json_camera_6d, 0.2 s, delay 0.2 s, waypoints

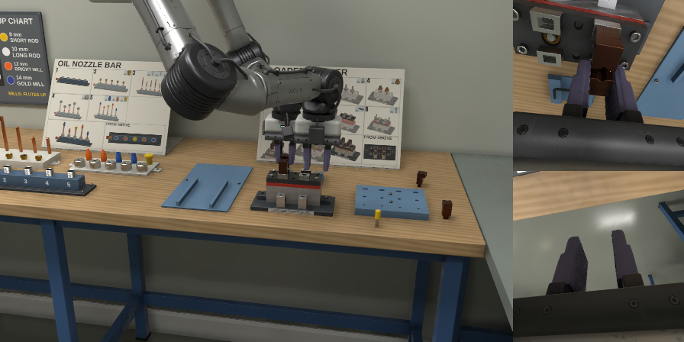R 133 -18 1225, 0 93 36, 98 7 -18, 30. L 71 -33 1374, 0 94 35, -98 -7 18, 20. Base. Camera 573, 0 -93 -36
{"right": {"position": [0.133, -0.018, 1.225], "rotation": [0.195, -0.348, 0.917, 0.981, 0.070, -0.182], "gripper": 0.030}, "left": {"position": [0.071, -0.033, 1.374], "rotation": [-0.194, 0.346, -0.918, -0.981, -0.065, 0.183], "gripper": 0.020}, "base": [0.000, 0.000, 0.000]}

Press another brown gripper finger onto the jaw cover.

{"right": {"position": [0.133, -0.018, 1.225], "rotation": [0.198, -0.347, 0.917, 0.980, 0.067, -0.186], "gripper": 0.030}, "left": {"position": [0.071, -0.030, 1.376], "rotation": [-0.196, 0.344, -0.918, -0.981, -0.066, 0.184], "gripper": 0.000}, "base": [0.000, 0.000, 0.000]}
